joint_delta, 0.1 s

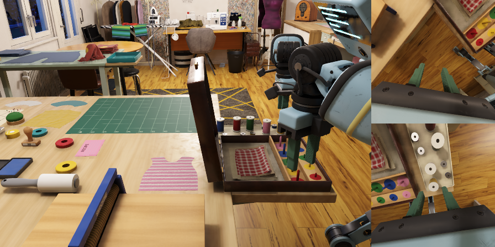R joints 149 51 -88 128 115 -98 78, 378 -204 109, 0 -1 -100, 1 -100 1, 45. L joints 149 56 -82 105 112 -113 -3, 455 300 182, 0 -1 -100, -84 -54 0, 42. Torso joints 295. Base. Camera 652 885 523, 7 -91 -40, -100 -6 -3

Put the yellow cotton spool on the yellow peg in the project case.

R485506493515482512505500 B500500500
